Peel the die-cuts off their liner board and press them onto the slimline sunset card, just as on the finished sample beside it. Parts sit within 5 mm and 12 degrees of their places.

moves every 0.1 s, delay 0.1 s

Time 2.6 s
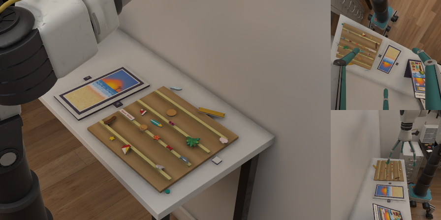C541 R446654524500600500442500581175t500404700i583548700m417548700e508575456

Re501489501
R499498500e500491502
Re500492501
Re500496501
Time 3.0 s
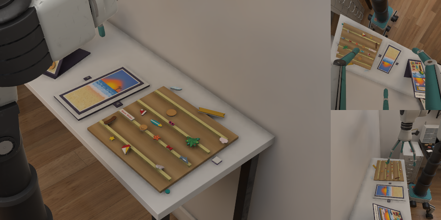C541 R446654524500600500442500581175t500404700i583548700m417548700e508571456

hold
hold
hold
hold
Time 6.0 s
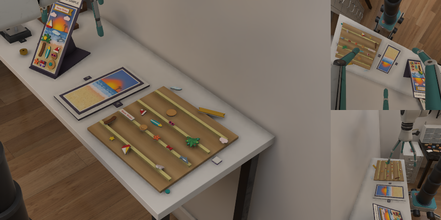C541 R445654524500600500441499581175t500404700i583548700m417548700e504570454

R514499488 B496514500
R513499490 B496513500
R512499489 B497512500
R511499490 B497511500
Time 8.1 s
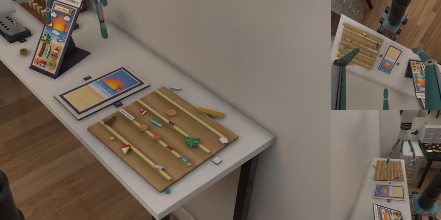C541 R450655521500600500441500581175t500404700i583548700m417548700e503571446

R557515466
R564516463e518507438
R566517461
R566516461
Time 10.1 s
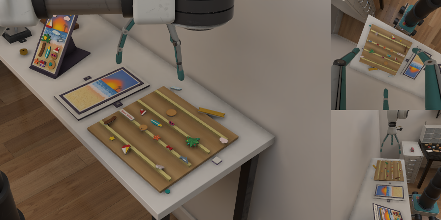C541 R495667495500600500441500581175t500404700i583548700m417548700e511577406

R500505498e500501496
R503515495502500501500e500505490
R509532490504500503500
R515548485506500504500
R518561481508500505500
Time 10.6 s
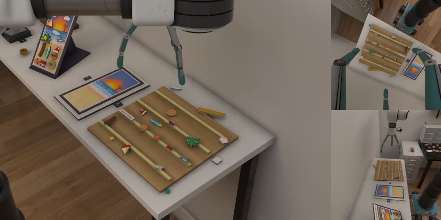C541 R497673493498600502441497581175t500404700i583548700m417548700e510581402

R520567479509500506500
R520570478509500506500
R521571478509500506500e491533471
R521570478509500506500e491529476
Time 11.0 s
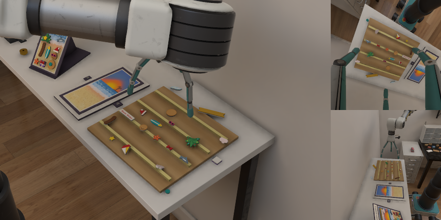C541 R503694488491599511442485580175t500404700i583548700m417548700e508593392

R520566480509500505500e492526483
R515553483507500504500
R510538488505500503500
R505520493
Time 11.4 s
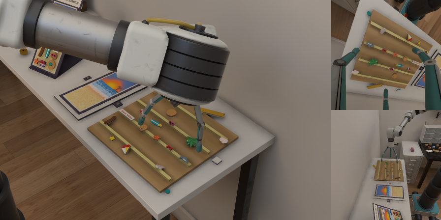C541 R509714482485597520443475578175t500404700i583548700m417548700e506600388

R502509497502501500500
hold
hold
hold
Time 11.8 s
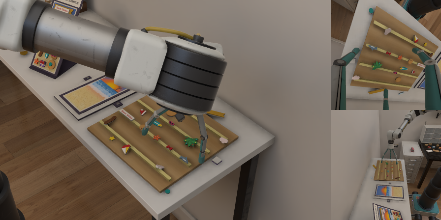C541 R510718481484596522444473578175t500404700i583548700m417548700e506601387

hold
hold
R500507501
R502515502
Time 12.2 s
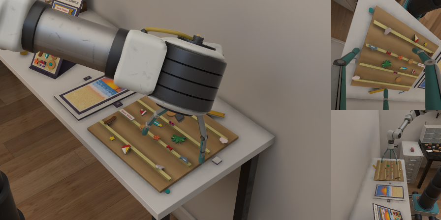C541 R510718481484596522444473578175t500404700i583548700m417548700e506601387

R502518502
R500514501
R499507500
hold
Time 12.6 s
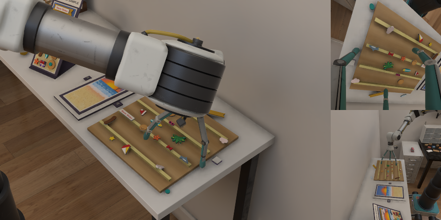C541 R511724481484596522444473578175t500404700i583548700m417548700e505604389

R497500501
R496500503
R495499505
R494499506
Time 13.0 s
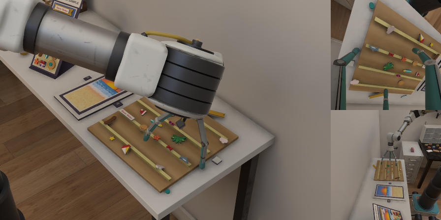C541 R511724482484596522444473578175t500404700i583548700m417548700e505605390

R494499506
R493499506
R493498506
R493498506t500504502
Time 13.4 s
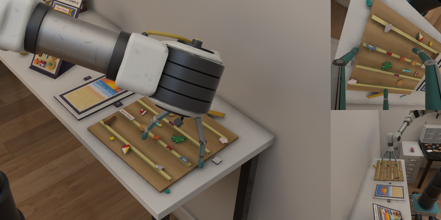C541 R509724483484596522444473578175t500400698i583548700m417548700e506605391

R494498505t500506502
R495498504t500507503
R496496503t500508503
R497493501t500508503
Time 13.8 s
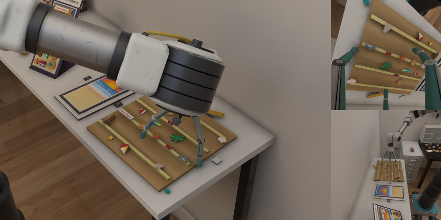C541 R509724484484596522444473578175t500400698i583548700m417548700e506605392

R498486501t500508502
R499480500t500507502
R499483500
R500489499t500497499
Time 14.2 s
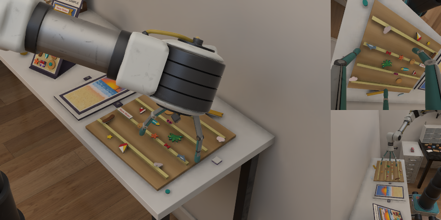C541 R508720484484596522444473578175t500408701i583548700m417548700e506603390

Rt500495499
hold
Rt500498499
hold
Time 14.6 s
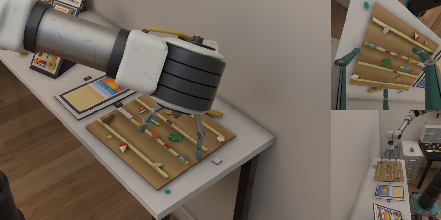C541 R508719484484596522444473578175t500404700i583548700m417548700e506603390

R509499493495499498500
R528498481487498495500e505490514
R547498470480498491500e507487523
R558498464475498489500
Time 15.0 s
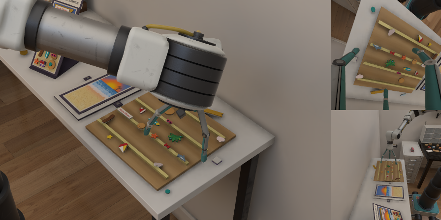C541 R516719479488599512442483580175t500404699i583548700m417548700e507600393

R551497467477498490500
R533497478
R515497489
hold
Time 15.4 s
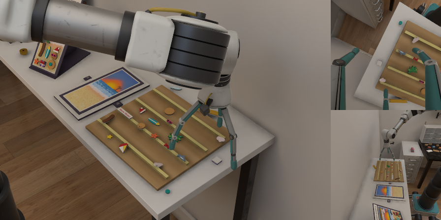C541 R529719469496600493440503580175t500404699i583548700m417548700e508598399

hold
hold
R491500504500508499500
R483502507501517498500
R476505510502524498500
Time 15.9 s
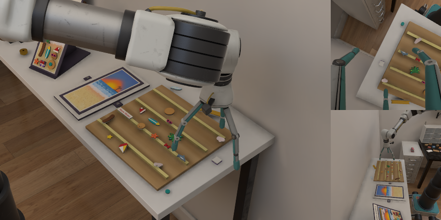C541 R529719470496600492443504582175t500404699i583548700m417548700e508599400

R475507510502525498500
R481506507502519499500
R488503504
hold
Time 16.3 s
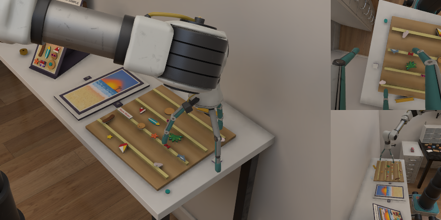C541 R522721472497600495465504594175t500404699i583548700m417548700e508601399

R497499501
hold
hold
R499504500e500501502
R499509501e500503505
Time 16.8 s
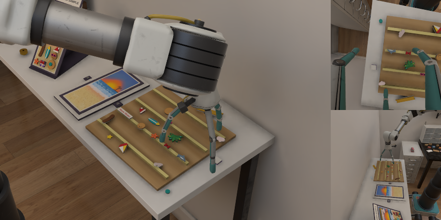C541 R522721473497600496467503594175t500404699i583548700m417548700e507602399

R499511500
R499510500
R499506500
hold
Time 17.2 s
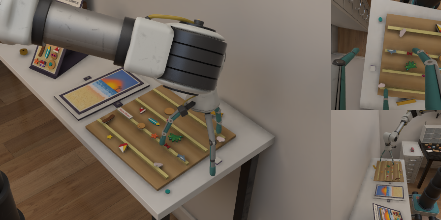C541 R522725473497600496467503594175t500404699i583548700m417548700e507603400

R498500499
R497499497
R496499496
R496499494
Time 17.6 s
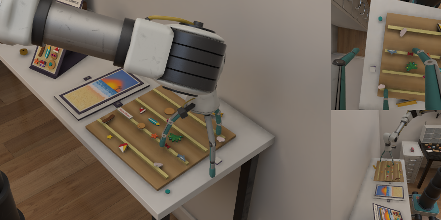C541 R522725472497600496467503594175t500404699i583548700m417548700e507603400

R496499494
R495499494
R495498494
R495498493
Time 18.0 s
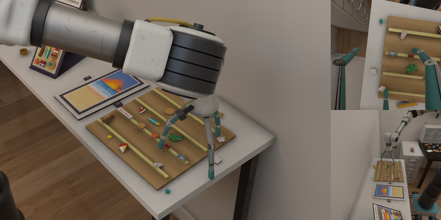C541 R521725471497600496467503594175t500404699i583548700m417548700e507603398

R495498492
R494499492
R494500492
R494500492
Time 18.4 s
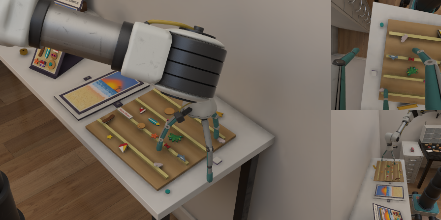C541 R519725468497600496467503594175t500404699i583548700m417548700e507603395

R494500492
R495500492
R496500494
hold
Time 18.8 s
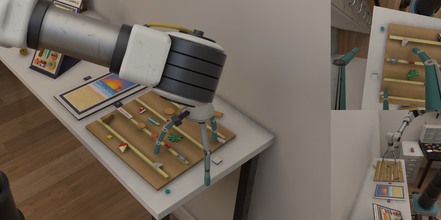C541 R518726466497600496467503594175t500404699i583548700m417548700e506603393

R499496500
R499491502
R500485502
R499481502
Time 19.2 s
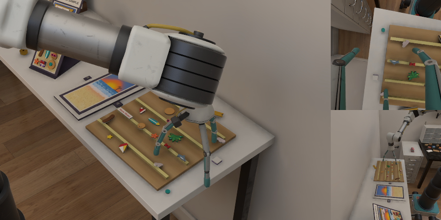C541 R518725465497600496467503594175t500404699i583548700m417548700e507602392

R499484501
hold
R499495500
hold
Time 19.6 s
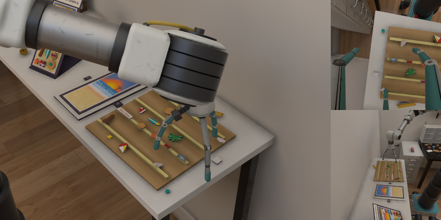C541 R518721465497600496467503594175t500404699i583548700m417548700e507600391

hold
hold
R510500499500495500500
R522503497500490500500e501498505
R532505496500486500500e502498509
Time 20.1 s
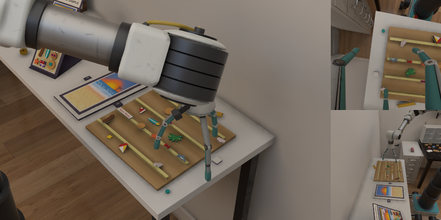C541 R520721465497600496464503593175t500404699i583548700m417548700e507600392

R534506496500486500500
R525504498500489500500
hold
hold
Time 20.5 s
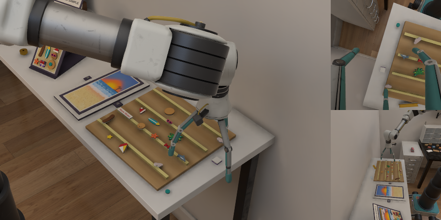C541 R530723464497600495452503588175t500404699i583548700m417548700e507600394

hold
hold
hold
R500504499
R501508499
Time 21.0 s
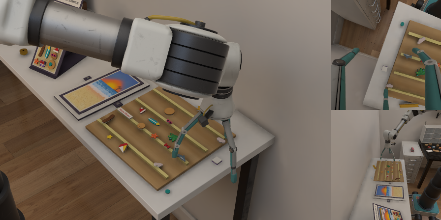C541 R530723464497600495451503587175t500404699i583548700m417548700e507600395

R501510499
R500509500
hold
hold
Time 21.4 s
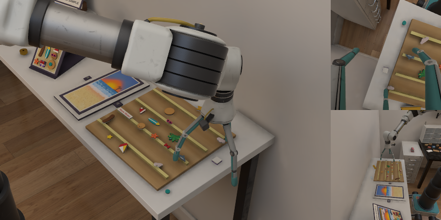C541 R531726464497600495451503587175t500404699i583548700m417548700e507602396

R497500500
R495499499
R494499498
R493499498
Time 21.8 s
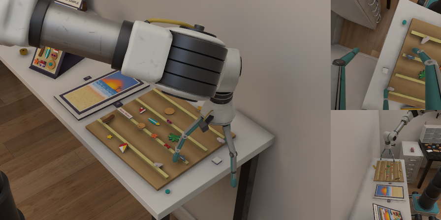C541 R531726464497600495451503587175t500404699i583548700m417548700e507602395

R492499498
R492499498
R491499498
R491499497
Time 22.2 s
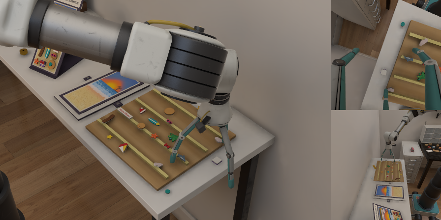C541 R529727463497600495451503587175t500404699i583548700m417548700e507602394

R490498497
R490498497
R490498497
R489499497
